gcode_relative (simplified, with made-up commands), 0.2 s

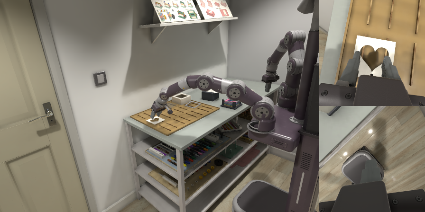R 270 -372 914, 9 -5 -99, -48 -88 0, 0. L 692 395 857, 55 0 -83, -1 -100 0, 45. Base. Camera -349 1191 1445, 72 -58 -37, -65 -75 -8

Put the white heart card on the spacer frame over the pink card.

G4 P0
